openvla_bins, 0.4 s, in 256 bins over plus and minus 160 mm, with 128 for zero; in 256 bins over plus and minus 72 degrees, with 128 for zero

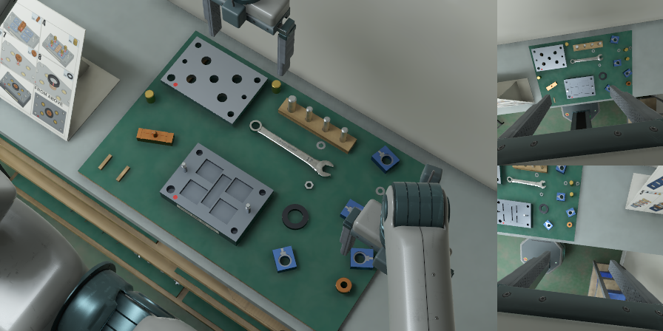R 209 161 1242, 2 41 91, 81 53 -25, 128. L 1 -200 1375, 2 40 91, 82 51 -25, 128. Base. Camera 1658, -3 -40 -92

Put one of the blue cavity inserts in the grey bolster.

136 161 170 126 129 133 255 128 128 128 128 128 128 255 128 128 128
